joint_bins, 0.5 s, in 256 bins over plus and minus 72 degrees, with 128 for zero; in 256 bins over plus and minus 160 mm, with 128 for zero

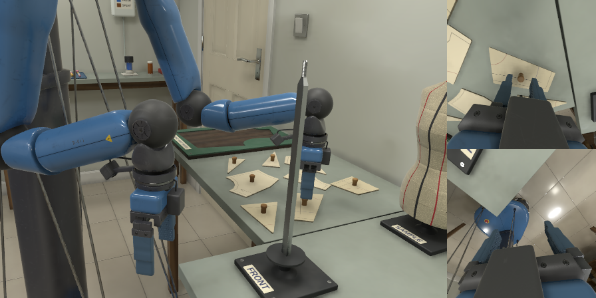R joints 8 -27 137 0 -110 -8, 260 -240 73, 0 0 -100, 0 -100 0, 94. L joints -10 15 90 0 -105 10, 520 138 46, 0 0 -100, 0 -100 0, 38. Torso joints 658. Base. Camera 470 -786 456, -17 93 -32, 98 19 3

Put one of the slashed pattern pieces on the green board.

128 128 128 128 128 128 255 128 128 126 128 130 128 104 128 128 128 128
